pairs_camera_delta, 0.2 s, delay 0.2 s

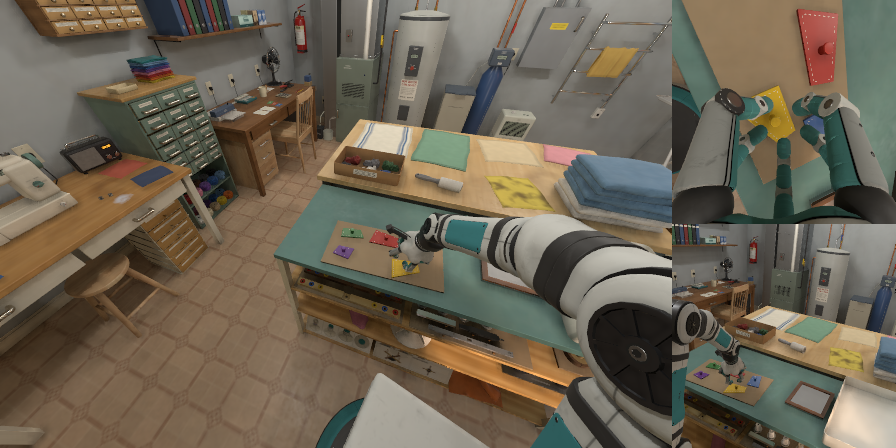R 239 104 763, -5 36 93, 99 -8 8, 44, tips 0 -33 147, 28 -9 146, 17 23 146, -17 23 146, -28 -9 146. Base. Camera 702, 0 -70 -71

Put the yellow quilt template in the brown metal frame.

position x=+12 y=+21 z=+14 rotation rx=-0.1 ry=+2.0 rz=+1.3 grip=-2 thumb thumb_x=+0 thumb_y=+3 thumb_z=+0 index index_x=-1 index_y=+0 index_z=+0 middle middle_x=+0 middle_y=+0 middle_z=+1 ring ring_x=+0 ring_y=+0 ring_z=+1 little little_x=+0 little_y=+0 little_z=+1 | base forward=+0 left=+0 turn_left=+0.0
